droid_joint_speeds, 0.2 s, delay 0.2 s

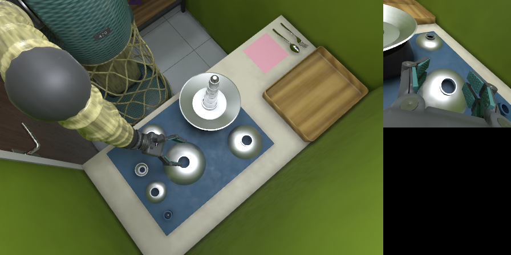R joints 123 -7 4 130 151 -61 -4, 647 -39 154, 63 52 -58, 64 -77 1, 84. Torso joints 751. Camera 780 -78 1116, -18 15 -97, 63 78 0

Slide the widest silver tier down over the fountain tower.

[-0.12, 0.04, -0.05, -0.07, 0.00, -0.05, -0.02, 0.25, 0.000]
